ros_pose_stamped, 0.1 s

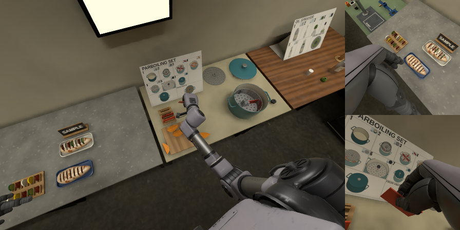R 513 -338 180, 36 -10 -93, 76 -55 35, 0, tips 15 40 124, 21 54 125, 5 53 125, -12 42 56, -28 40 51. L 426 385 446, 3 -51 -86, -47 -77 44, 96, tips 15 12 123, 26 -105 124, 5 -106 125, -16 -106 122, -40 -102 103. Base. Head -35 66. Camera 209 -34 933, 33 -23 -91, -57 -82 0
right_pose: {position: {x: 0.5130, y: -0.3381, z: 0.1798}, orientation: {x: 0.869, y: 0.457, z: 0.139, w: 0.128}}
right_gripper: {position: 0.0000}
right_thumb: {thumb_x: 0.0149, thumb_y: 0.0403, thumb_z: 0.1239}
right_index: {index_x: 0.0210, index_y: 0.0540, index_z: 0.1249}
right_middle: {middle_x: 0.0050, middle_y: 0.0532, middle_z: 0.1251}
right_ring: {ring_x: -0.0117, ring_y: 0.0424, ring_z: 0.0555}
right_little: {little_x: -0.0276, little_y: 0.0395, little_z: 0.0511}
left_pose: {position: {x: 0.4261, y: 0.3848, z: 0.4458}, orientation: {x: 0.936, y: -0.229, z: 0.079, w: 0.254}}
left_gripper: {position: 0.0960}
left_thumb: {thumb_x: 0.0150, thumb_y: 0.0120, thumb_z: 0.1231}
left_index: {index_x: 0.0259, index_y: -0.1055, index_z: 0.1244}
left_middle: {middle_x: 0.0050, middle_y: -0.1062, middle_z: 0.1253}
left_ring: {ring_x: -0.0161, ring_y: -0.1064, ring_z: 0.1217}
left_little: {little_x: -0.0397, little_y: -0.1020, little_z: 0.1032}
base: {forward: 0.0000, left: 0.0000, turn_left: 0.000}
head: {pan: -0.612, tilt: 1.152}

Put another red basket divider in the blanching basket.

right_pose: {position: {x: 0.4815, y: -0.3895, z: 0.1926}, orientation: {x: 0.898, y: 0.367, z: 0.178, w: 0.167}}
right_thumb: {thumb_x: 0.0167, thumb_y: 0.0532, thumb_z: 0.1193}
right_index: {index_x: 0.0201, index_y: 0.0473, index_z: 0.1222}
right_middle: {middle_x: 0.0050, middle_y: 0.0470, middle_z: 0.1221}
right_ring: {ring_x: -0.0116, ring_y: 0.0424, ring_z: 0.0555}
right_little: {little_x: -0.0274, little_y: 0.0396, little_z: 0.0510}
left_pose: {position: {x: 0.4261, y: 0.3847, z: 0.4457}, orientation: {x: 0.936, y: -0.228, z: 0.079, w: 0.254}}
left_thumb: {thumb_x: 0.0150, thumb_y: 0.0119, thumb_z: 0.1231}
left_index: {index_x: 0.0259, index_y: -0.1054, index_z: 0.1244}
